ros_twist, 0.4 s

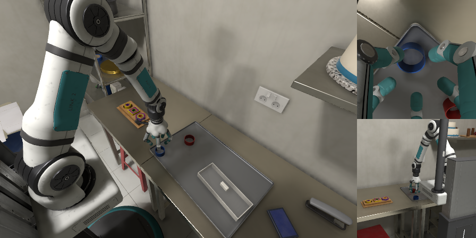R 446 109 894, -1 1 -100, 96 -27 -1, 60, tips 0 -38 147, 36 -12 146, 22 30 146, -23 31 146, -35 -11 146. Base. Camera 140 -377 1595, 49 54 -69, 76 -65 3

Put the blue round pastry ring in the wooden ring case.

twist: {linear: {x: -0.002, y: -0.025, z: -0.069}, angular: {x: -0.01, y: -0.02, z: 0.00}}
gripper: {position: 0.060}
thumb: {thumb_x: 0.000, thumb_y: 0.000, thumb_z: 0.000}
index: {index_x: 0.000, index_y: 0.000, index_z: 0.000}
middle: {middle_x: 0.000, middle_y: 0.000, middle_z: 0.000}
ring: {ring_x: 0.000, ring_y: 0.000, ring_z: 0.000}
little: {little_x: 0.000, little_y: 0.000, little_z: 0.000}
cmd_vel: {linear: {x: 0.000, y: 0.000}, angular: {z: 0.000}}
